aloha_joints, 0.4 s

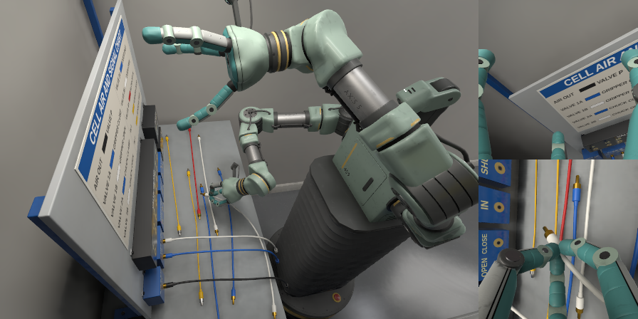R joints 81 21 -94 110 90 -138 -11, 569 -125 935, 63 -35 -70, -58 38 -72, 1, tips 0 -6 145, 9 4 146, -9 4 146. L joints 139 10 -95 66 -139 82 -51, 655 41 1535, 98 0 -17, 0 -100 0, 142, tips 0 82 147, 71 -41 147, -71 -41 147. Torso joints 360. Base. Camera 639 403 1732, -19 -65 -74, -98 20 8
[2.428, 0.183, -1.662, 1.160, -2.419, 1.425, -0.896, 1.00, 0.000, 0.082, 0.147, 0.071, -0.041, 0.147, -0.071, -0.041, 0.147, 1.416, 0.364, -1.649, 1.927, 1.579, -2.400, -0.187, 0.01, 0.000, -0.006, 0.145, 0.009, 0.004, 0.146, -0.009, 0.004, 0.146, 0.360, 0.000, 0.000, 0.000]

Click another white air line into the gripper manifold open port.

[2.428, 0.183, -1.662, 1.161, -2.420, 1.425, -0.895, 1.00, 0.000, 0.082, 0.147, 0.071, -0.041, 0.147, -0.071, -0.041, 0.147, 1.344, 0.341, -1.528, 1.773, 1.160, -1.959, -0.895, 0.00, 0.000, -0.004, 0.144, 0.002, 0.001, 0.142, -0.002, 0.002, 0.142, 0.360, 0.000, 0.000, 0.000]
